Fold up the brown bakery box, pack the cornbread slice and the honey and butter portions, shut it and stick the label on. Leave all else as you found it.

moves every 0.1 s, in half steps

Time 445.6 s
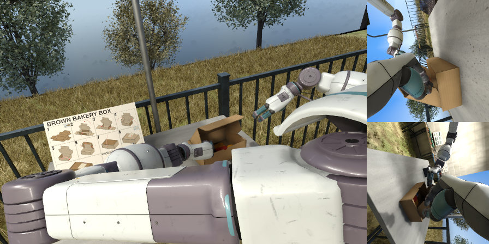C530 R576635481452577542423487437011t521538653i530568652m506571652e712613418 L506652460504540592400504503000t520456651i529448651m506439655e428579323

Ri500510503
Rm500503501
hold
R499502501
hold
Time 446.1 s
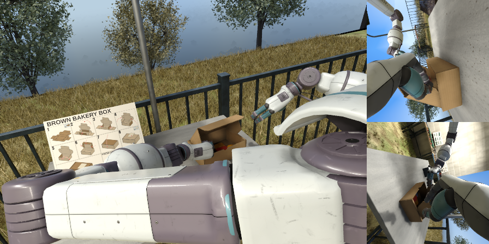C530 R575635481452577542423487437020t521538653i530578655m506578654e712613418 L506652460504540592400503503000t520456651i529448651m506439655e428579323

hold
hold
R483490520487502490500t500498500i500501500m500501500 Lm500505498
R468480541474504483500t500495500i500505500m500505500
R457474556466506478500t500492500i500508500m500508500
R457478556464508476500t500490500i500511500m500510500
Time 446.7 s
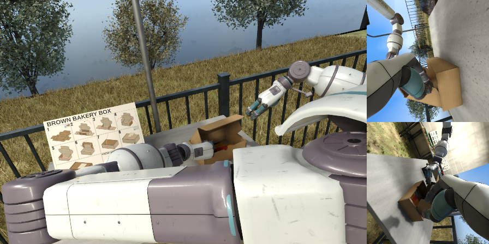C530 R572633486458584534421485440026t521535653i530581655m506581654e700612428 L506652459504540592400503503000t520456651i529448651m506439655e428579323

R458476554466508478500t500489500i500511500m500511500
R461474554467508476500t500488500i500511500m500511500
R461476554467508476500t500488500i500511500m500512500 Lm501504498
R455476554467508476500t500488500i500511500m500511500e396456561
R443482547467508479500t500488500i500511500m500511500e386454556
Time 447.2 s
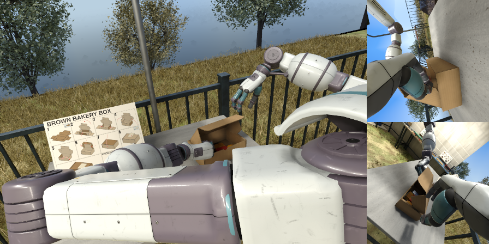C530 R561628499480598505414485451063t521517653i530600655m506600654e674605444 L506652460504540592400503503000t520456651i529448651m506439656e428579323

R427482538470506479500t500491500i500509500m500508500
R408492508479504485500
R395502481490504490500
R392516462499502496500
R398522453e441514501
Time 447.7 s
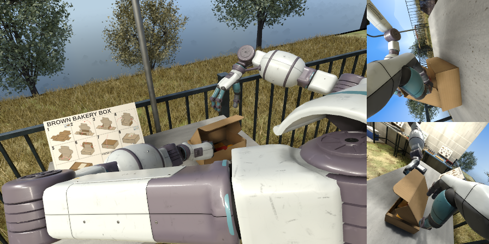C530 R539627499492599488411487456080t521508653i530608655m506608654e647600451 L506652460504540592400504503000t521456651i529448651m506438656e428579323

R407538446e455522495
R422548443
R453540457
R486524475
R506510489 Lm500504498
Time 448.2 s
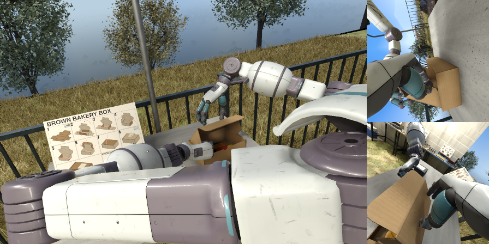C530 R523635488492599489411488456080t521508653i530608655m506608654e640605450 L506652460505540592400504503000t521456651i529448651m506438656e428579323

R510510490 L501500501
Lt502495499
hold
R499502499
Rt501500500
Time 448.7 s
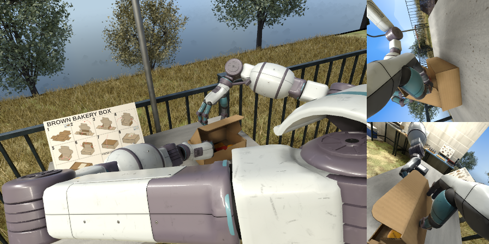C530 R524637487492599489411488456081t520508653i530608655m506608654e642606449 L506652460504540592400504503000t521456651i529448651m506438656e428579323

Rt502500500
hold
R500500500 Lt501497499m500502499
Lt499500500i500499500m500501500
Rt502500500 Lt500501500m500499500
hold
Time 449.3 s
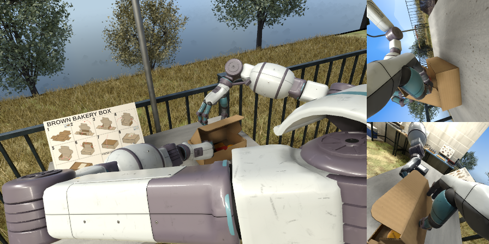C530 R524636487492599489411488456081t521507653i530608655m506608654e642607449 L506652460504540592400504503000t520457651i529448651m506437656e428579323

Lt500501500i500498501m500499500
Rt502501500 Lt500502500m500499500
Lt500507500i501492501m500494499
Lt500512501i501481503m500488500
Li501477503m500486500
Lt501506501i500480502m500490499
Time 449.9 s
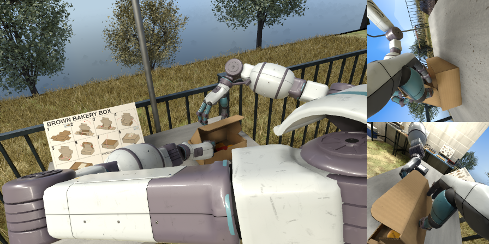C530 R524636487492599489411488456081t522508653i530608655m506608654e642607449 L506652460505540592400504503018t520467652i530431654m506426656e428579323

Lt501501501i500490501
Rt501501501 Lt501499501
Lt500497501
Lt500496500i500501500
Lt500496500
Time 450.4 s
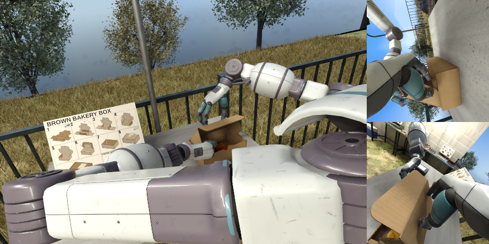C530 R524636487492599489411488456080t522508654i530608655m506608654e642606449 L506652460505540592400504503024t521466653i530421655m506422654e428579323

Lt500497500
L500498494t500497500
Rt501501500 L498494484
L494486466
Rt501500499 L489478445t500499500
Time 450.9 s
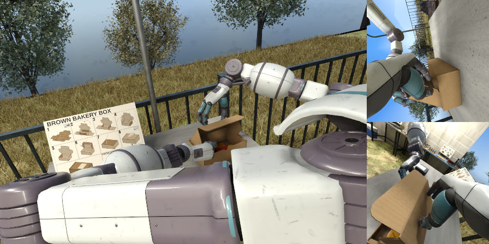C530 R524637487492599489411488456080t522508654i530608655m506608654e642606449 L505650455504540592400504503021t521463653i530422654m506422654e427578320

L477474432
L465476433
L454480438
L448484441
L461488454500496494500
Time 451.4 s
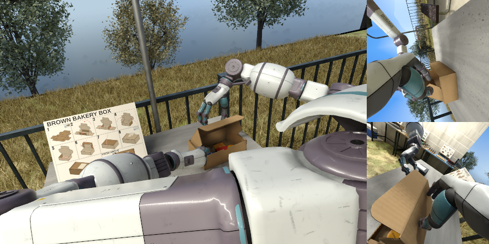C530 R524636487491599489411488456080t522508653i530608655m506608654e642607449 L497645440504540592400504503020t521462653i530422654m506422654e424570302

L488490472500490489500e499508455
Rt500500501 L511492486498484482500e504532465
L517492491498484482500
L513494493498484484500
L511494491501486487500
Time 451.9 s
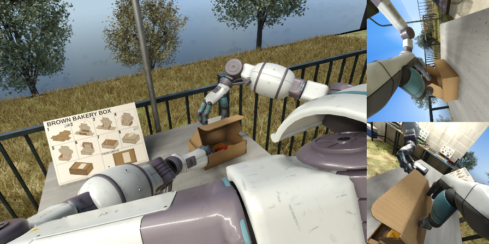C530 R524636487491599489411488456080t521508654i530608655m506608654e642606449 L498643435498541591402518490020t521462653i530422654m506422654e425576292

L511494491501488487500
Rt500499500 L511494491501488487500
Rt500504500i500497500m500499500 L513492496500490489500
Rt501509500i500494500m500497500 L510496496500490492500
Rt501513500i500492500m500496500 L510494498501492490500
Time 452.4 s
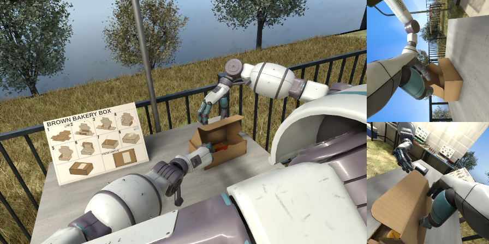C530 R524636487491599489411487456073t521513654i530605655m506606654e642606449 L500641434493542591406527481020t521462653i530422654m506422654e428588285

Rt501509500 L511496497501492490500
Rt500501500i500499500m500501500 L508492497501490490500
Rt500495500i500503500 L513494496498490490500
Rt500493500i500504500 L513492496500490489500
Ri500504500m500502500 L510490498501488490500
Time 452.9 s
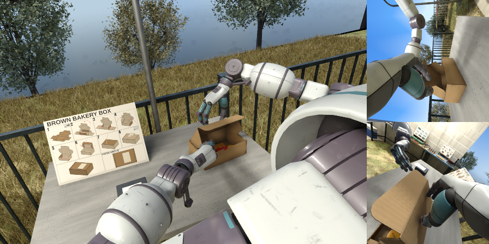C530 R524636487491599489411487456070t521515654i529604655m506606654e642607449 L503640433491543590410535474020t521462653i530422654m506422654e434603278

Rt500496500 L510492498500488489500
Rt500497500i500502500 L510490498500488489500
L516482501500484483500
Rt501498500 L523476503500476477500
L527470504500472475500e640660480
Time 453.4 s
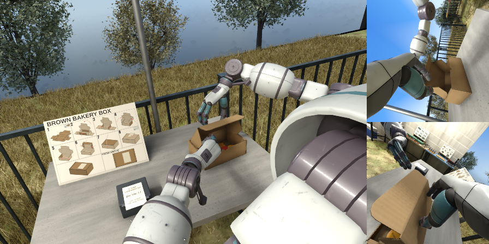C530 R524637487491599489411487456076t521510654i529606655m506607654e642607449 L506635433484546587422548460020t521462653i530422654m506422654e452629270

Rt501498500i500501500 L527468507498470473500e640642497
L527462512500472472500e637624517
Rt500498500i500502500m500501500 L527462515500472472500e650620529
R500502500t500498499 L528462517501472473500e663612542
Rt501498499i501501500 L531464517500472475500e670600555
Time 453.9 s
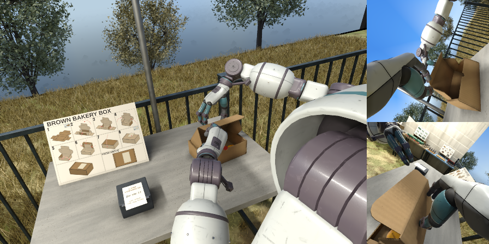C530 R524637487491599489411488456080t521508653i529608655m506608654e642606449 L511627435475552582447564444020t521462653i530422654m506422654e487660275

L536466518498472473500e663582562
L537468522498472473500e649562568
L541472526498472473500e641546573
L546478531498472473500e637534575
L553482538500472472500e631524575
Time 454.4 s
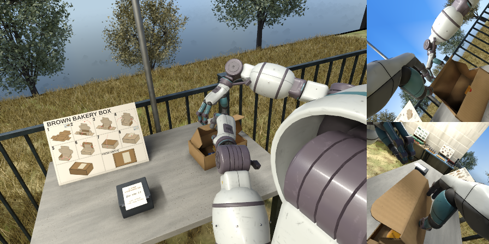C530 R524636487491599489411487456081t521507653i530608655m506608654e642607449 L519622440471560575476571434020t521462653i530422654m506422654e524675291

Rt500500501 L558486543501472473500e621514574
L561490546500472475500e610506571
L561492546500472475500e600498570
Rt500501500 L563492547498474473500e590492568
L560496545498476473500e577488564
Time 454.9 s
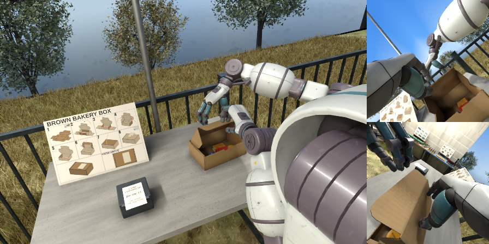C530 R524636487491599489411488456081t521508653i530608655m506608654e642607449 L534621452469569566513572432020t521462653i530422654m506422654e550676308

L543492531500484483500e549490545
L519496513e519496518
Ri499499500 L504498501500498500500e501500504
Rt501499500 Le497500500
L500498500
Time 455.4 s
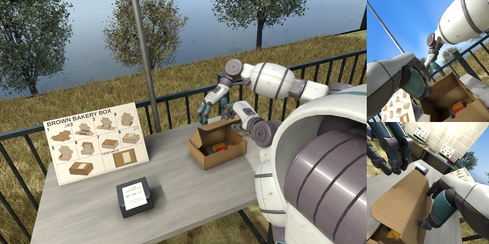C530 R524636487491599489411488456080t521508653i529608655m506608654e642607449 L538620454469570564521571433020t521462653i530422654m506422654e557675314

L499500501t500499500i500501500m500501500
R503500500i501500500 L493506510500502500500t500495500i500504500m500505500e466504509
R504498501500502500500 L485510519499502499500i500505500e434504519
L483512520497502500500t500495500i500505500m500505500e428502519
L489512514t500496500i500505500m500505500e446498512
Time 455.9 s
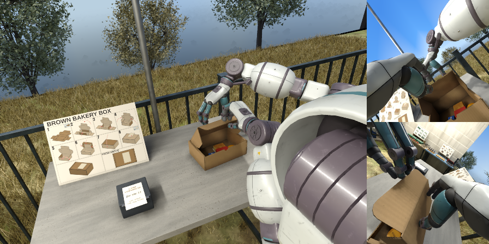C530 R525636487491599489411488457080t521508653i530608655m506608654e642607449 L536622458470571564520570432010t522457653i530427655m506427654e547675317

L494514511t500496500i500505500m500505500e459500505
L497514509t500496500i500505500m500505500e462500502
L499516504503500500500t500496500i500505500m500505500e465500491
L500522500507500501500t500496500i500505500m500505500e466502475
L501528496509500503500t500496500i500501500e468504466
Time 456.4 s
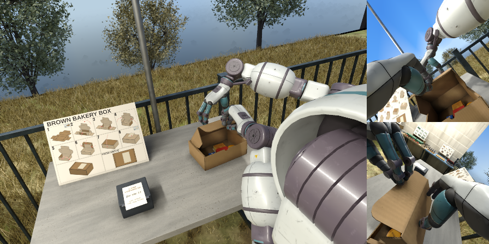C530 R525636487491599489411488457080t521508653i530608655m506608654e642607449 L535626459470569566520572434000t522452654i530434655m506435655e537676315

L501530496507500504500t500494498i500504498m500501499e470502465
L500530500507500504500e471500469
L499528501509500503500t500493498i499506499m500503499e474500472
L497530503509500503500t500494498i499504499e476502473
L499528504507500504500i499505499e474500478
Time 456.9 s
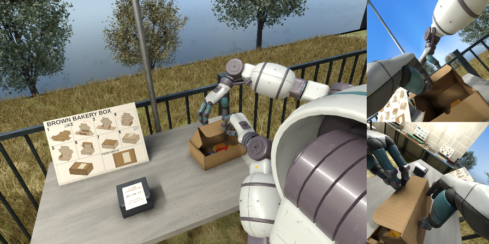C530 R525636487491599489411488457081t521507653i530608655m506608654e642607449 L535633459468564570518577438000t521450653i530436655m505435655e531676308

L496526507e473498488
L496526510e470496496
L494526511499502499500e468496505
L493524513497502497500t501493498i500505498e466494509
L493524516m501502499e466494512
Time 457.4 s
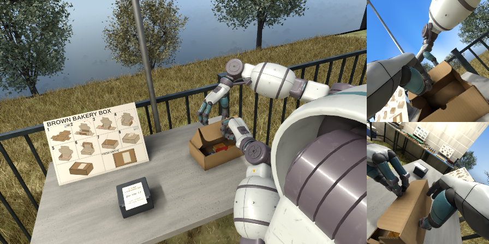C530 R525636487491599489411488457081t522507653i530608655m506608654e642607449 L534639461468563571517577439000t521450653i529436655m505437654e523675307

L493522516497500500500t502492498i500506498e466492515
L492520517497500500500t502491497i500507497e468492516
L492518517t502490497m500502499e470492516
L493512513t502489496i500508497e479494510
Lt502488496e490498504
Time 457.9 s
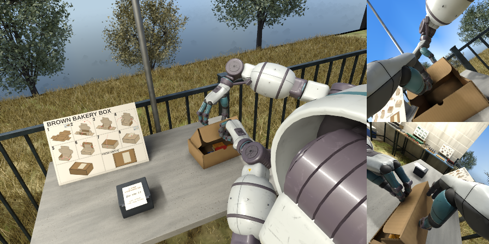C530 R525636487491599489411488457081t522507653i530608655m506608654e642607449 L532643465468564570517577438000t521449653i530436654m506438654e516673310

L500502503t502488496i499509497m500503499
Lt501493498i499505498m500501499
Rt500501500 Lt500499499i500502499m500499500
Li500501499
hold
R501500501
hold
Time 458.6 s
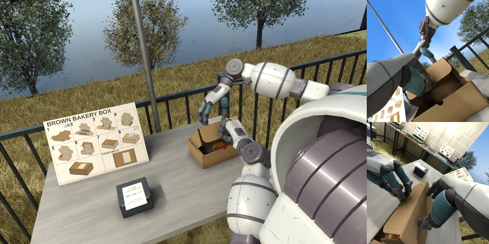C530 R525636487491599489411488457080t521508653i530608655m506608654e642607449 L533643465468564570517577438000t521450652i530436654m506437654e516673310

hold
hold
R501504501t500499500 L497506509
R501506501500502500500 L497510514
R501508504 L496514518500502500500t501498500i500501500
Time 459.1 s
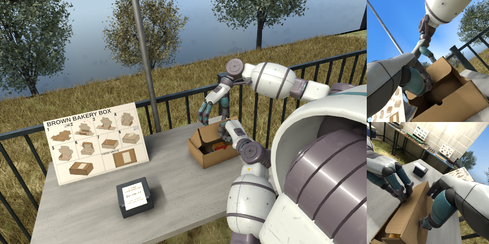C530 R525636487491599490410488457080t521508653i530608655m506608654e643607449 L532644466468564570517577438000t521450652i530436654m506437654e516673311

R503510503501502499500 L497514517
R503512497 L497516511500502500500
R503516491501500499500 L500520506
R506518489501500499500 L501522501e496500493
R506518489503500500500 L500520500e497500492
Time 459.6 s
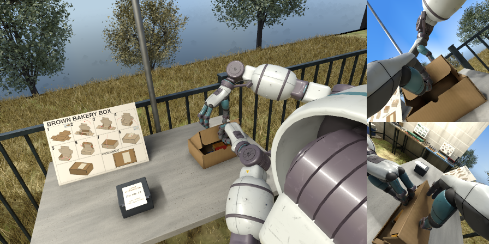C530 R526639486493599491410490458080t520508653i530608655m506608654e644608448 L532648468469564570516577438000t520451653i530437654m506437654e516673310

R506520489504498499500t502500500i499500500 L500520500
R507526487503498497500 L501522499
R505528486t503500500 L501520496t500498499
R506528489503500497500 L501514496
R504530490503500497500i501500500 L501510496
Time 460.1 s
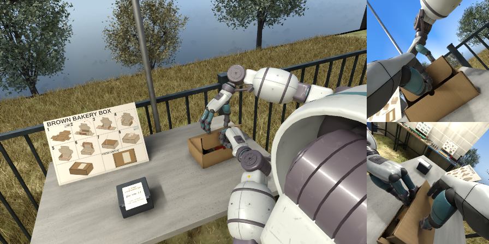C530 R527643483494600494410492456080t520508653i529609655m506608654e646610447 L533653466469564570516577438000t521451653i530436655m506440652e517674307

R504530490503502497500t504499500 L503508494
Ri501499500
R501514496
Rt504499501i501499500
Rt504500501 Li500501500
